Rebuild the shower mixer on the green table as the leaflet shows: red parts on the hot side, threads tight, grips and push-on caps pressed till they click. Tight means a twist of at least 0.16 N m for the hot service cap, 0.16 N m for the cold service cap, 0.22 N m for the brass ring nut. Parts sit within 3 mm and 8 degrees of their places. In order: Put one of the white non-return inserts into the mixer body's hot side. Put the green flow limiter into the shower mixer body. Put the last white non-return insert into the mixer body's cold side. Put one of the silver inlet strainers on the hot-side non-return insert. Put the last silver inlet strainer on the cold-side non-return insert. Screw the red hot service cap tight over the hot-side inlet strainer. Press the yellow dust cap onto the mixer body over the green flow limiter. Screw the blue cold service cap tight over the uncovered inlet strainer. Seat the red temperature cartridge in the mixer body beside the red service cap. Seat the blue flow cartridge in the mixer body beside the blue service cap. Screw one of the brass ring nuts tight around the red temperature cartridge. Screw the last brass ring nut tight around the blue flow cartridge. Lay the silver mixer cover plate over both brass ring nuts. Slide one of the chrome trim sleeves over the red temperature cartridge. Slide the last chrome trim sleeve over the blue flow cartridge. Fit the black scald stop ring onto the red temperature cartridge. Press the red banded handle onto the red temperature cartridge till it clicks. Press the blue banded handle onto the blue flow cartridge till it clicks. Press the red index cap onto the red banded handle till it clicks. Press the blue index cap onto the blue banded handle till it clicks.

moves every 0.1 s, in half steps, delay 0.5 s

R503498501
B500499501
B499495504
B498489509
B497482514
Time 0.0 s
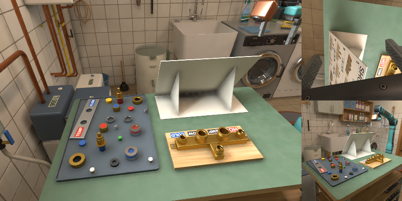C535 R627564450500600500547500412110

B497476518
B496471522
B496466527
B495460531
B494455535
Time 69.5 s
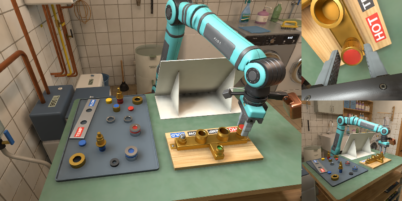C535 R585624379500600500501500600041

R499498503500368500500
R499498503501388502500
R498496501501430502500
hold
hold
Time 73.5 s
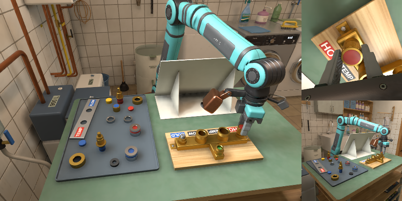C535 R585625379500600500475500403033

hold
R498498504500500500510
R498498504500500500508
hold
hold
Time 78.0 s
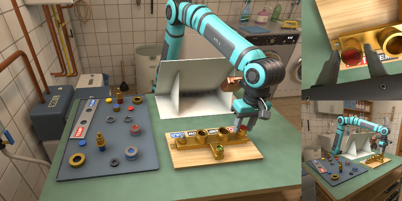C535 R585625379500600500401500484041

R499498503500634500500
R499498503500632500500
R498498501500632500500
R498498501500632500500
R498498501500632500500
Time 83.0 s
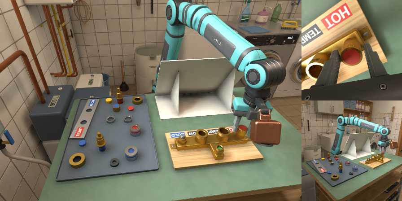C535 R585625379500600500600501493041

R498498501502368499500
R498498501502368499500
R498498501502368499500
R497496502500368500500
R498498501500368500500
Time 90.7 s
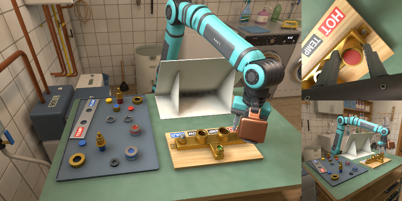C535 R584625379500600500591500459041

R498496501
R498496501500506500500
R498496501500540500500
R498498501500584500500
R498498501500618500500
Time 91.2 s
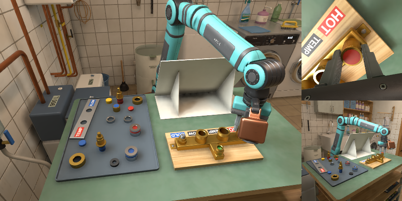C535 R585625379500600500591500459033

R498498501500630500500
R498498501500630500500
R498498501500630500500
R498498501500624500500
R498498501500612500500
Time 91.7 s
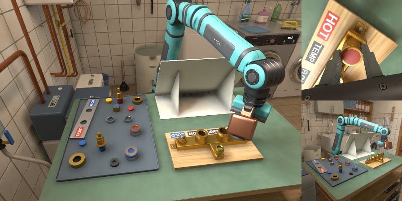C535 R585625379500600500581500441033

R498498501500592500500
R498498501500572500500
R498496501500546500500
R498496501500524500500
hold
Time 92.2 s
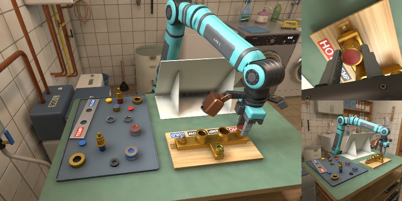C535 R585625379500600500486500401033

hold
hold
R498496501500502500510
hold
hold
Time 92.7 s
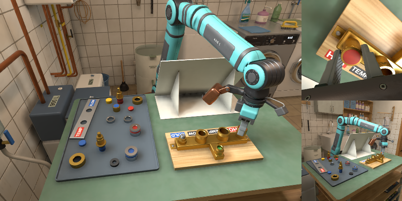C535 R585625379500600500447500415033

R499498503
hold
hold
hold
R498474501
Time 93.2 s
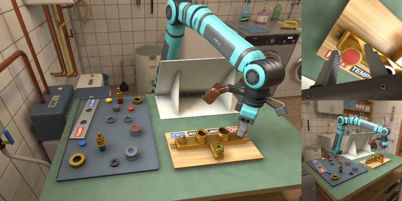C535 R584625379500600500446500416043

R494450501
R475424505
R449418509500500500503
R415436513
R388462514500502500500
R374484518
R369494521
R370498523498502501500
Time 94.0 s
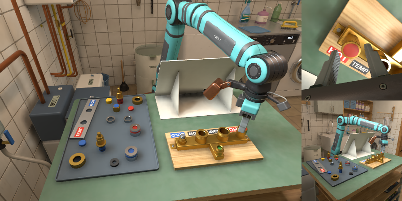C535 R584621379500600500446500416043

R368500524
R370498527498504501500
R369500530
R371498533501504502500
R372500538
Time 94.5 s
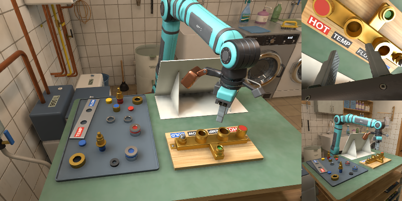C535 R561610382500600500446501416046

R374500541
R374500546501502502500
R376498549
R379498554499504503500
R382498559
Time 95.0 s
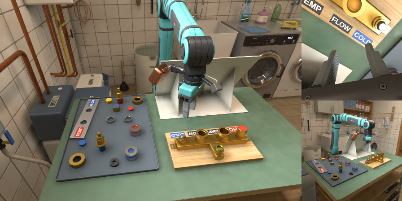C535 R532611387501600500444500417046

R385500565
R386500571501502502500
R391500575
R395500582501502502500
R400498586501502502500
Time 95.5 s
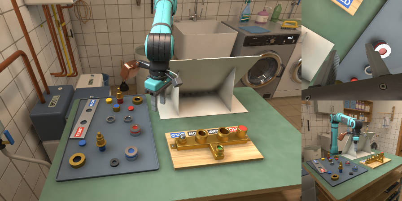C535 R505611397501600500443501418046

R403500591501504502500
R404498593
R404500593
R405504592501502502500
R409522590
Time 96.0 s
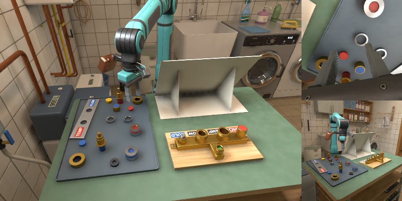C535 R480611412501600500441500419046

R416542583
R437572562
R460596539
R483594519
R495574507
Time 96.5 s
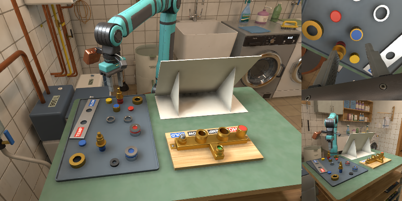C535 R461611430501600500440500420046

R499540503499500503500
R501516502
hold
hold
hold
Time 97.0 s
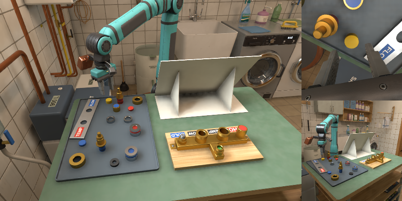C535 R447625443501600500440501420046

hold
hold
R504498502
hold
R504498502
hold
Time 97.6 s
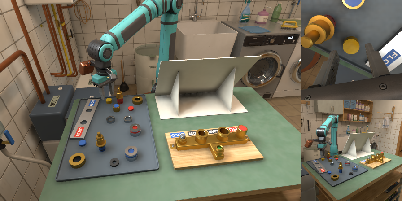C535 R446632444500600500440500420046

hold
R503514501
R503528501
R501536502
R501530502
R502520503
hold
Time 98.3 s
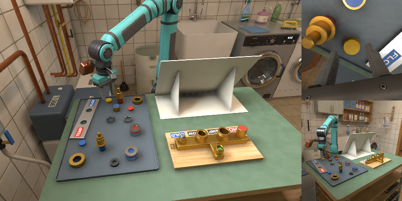C535 R446632444500600500440500420046

R501502502
hold
R501498502500500500470
hold
hold
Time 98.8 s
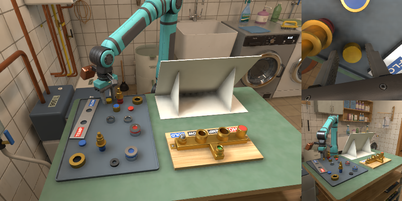C535 R447639444500600500440500420046

hold
hold
hold
hold
hold
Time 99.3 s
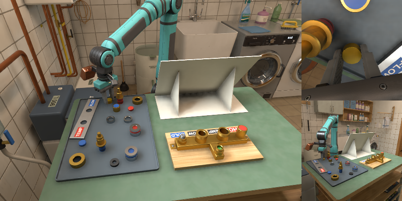C535 R447639444500600500440500420030

R501474502
R501446502
R501406502
R505386501
R521382485
R543400466
R569434439500496500500
R589466423500494500500
R600490414499490498500
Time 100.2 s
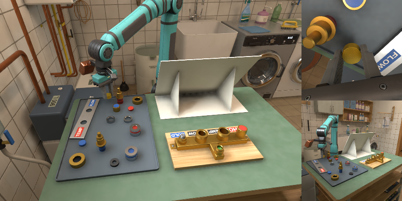C535 R447632444500600500440500420030

R606500411499488498500
R606502411499486498500
R606502411499486498500
R606504411499488498500
R607502413499488498500
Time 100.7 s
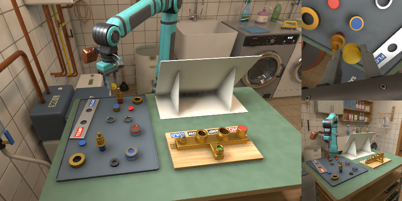C535 R456613435499600500441500419030

R608502414499488498500
R609502416499486498500
R611504417499486498500
R611504417499486498500
R612504419499486498500
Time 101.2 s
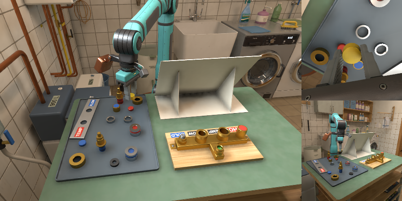C535 R479613415499600501448500414030

R613502420499488498500
R614504422499488498500
R615504424499486498500
R616504425499486498500
R617502427499486498500
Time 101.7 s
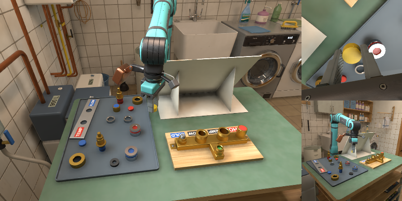C535 R505614395499600501458500409030

R618504429499488498500
R618506429499488498500
R618512432499490498500
R610520434499492498500
R585530451
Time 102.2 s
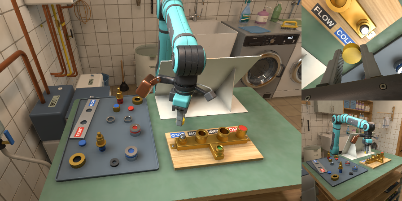C535 R530615378499600501467500405030

R554536469
R525526488
R509512495
R502502499
hold
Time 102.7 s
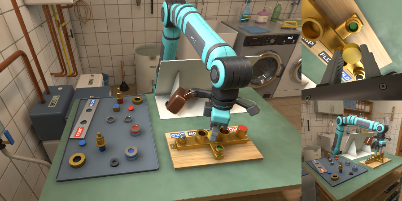C535 R552617364499600500474500403030

hold
hold
hold
hold
R497496502
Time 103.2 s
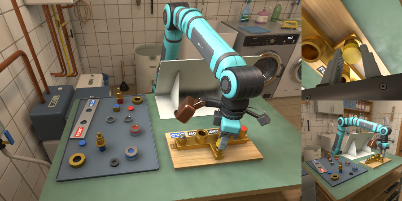C535 R559622359500600500475500403030

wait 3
R499504503
R499510503
R499518503
R501520502
R501518502
R499514503
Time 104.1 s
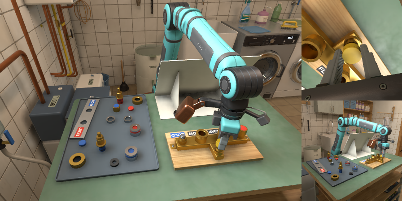C535 R559622359500600500475500403030

R498512501
R498512501
R498512501
hold
R499510503
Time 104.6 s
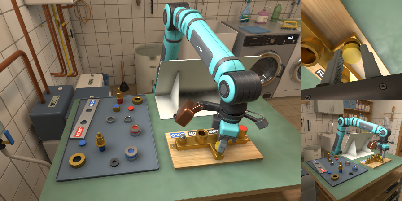C535 R559625359500600500475500403030

hold
hold
R499502503
R499496503
R499494503
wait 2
R499496503500500500510
hold
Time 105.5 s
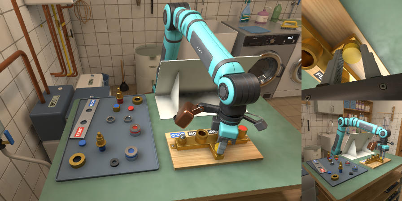C535 R559627359500600500475500403030

R499498503
hold
hold
hold
hold
hold
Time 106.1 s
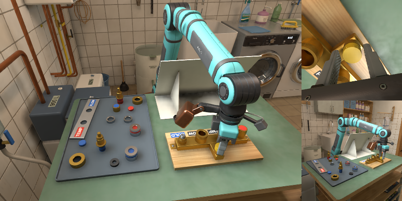C535 R559627359500600500475500403040

R495474503
R485452506500498500508
R452438516500488500500
R417446528500476500500
R387468536500456500500
R376490542500438500500
R375506547500424500500
R375512552498418501500
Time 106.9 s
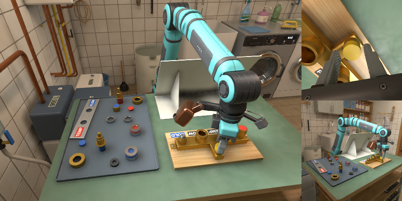C535 R559624360500600500475500403048

R376512558498416501500
R378514561498416501500
R381514567500416500500
R384514572501416502500
R388514579499416503500
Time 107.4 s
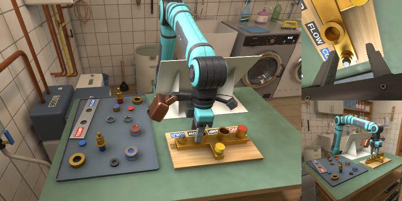C535 R536618367500600500510500401048

R390514582499416503500
R394514585498416501500
R397512585500416500500
R400512591500416500500
R402512594501416502500
